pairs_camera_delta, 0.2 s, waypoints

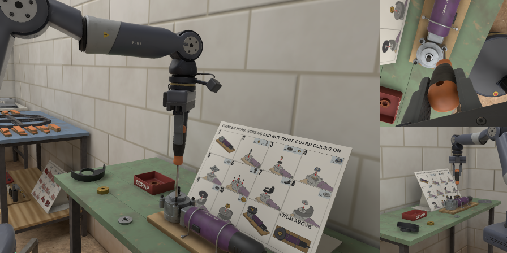R -25 29 724, -5 98 17, -20 16 -97, 31. Camera 411, 6 -98 -17

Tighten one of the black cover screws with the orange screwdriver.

position x=-1 y=+8 z=+1 rotation rx=-0.5 ry=+6.9 rz=+1.2 grip=-31
